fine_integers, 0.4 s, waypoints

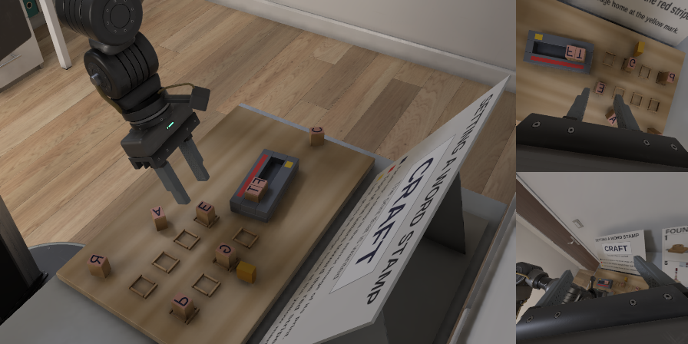R 445 -203 479, 79 52 -34, 41 -85 -34, 110. L 508 29 91, 40 -4 -91, -8 -100 1, 44. Camera 836 -460 680, -29 65 -70, 92 38 -3
44517,-20288,47868,-22001,-2345,-13843,11000,50763,2917,9065,30439,-1237,6410,4396

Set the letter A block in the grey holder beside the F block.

44567,-20190,47894,-21908,-2369,-13842,11000,47176,-191,9065,30501,9418,4608,4396
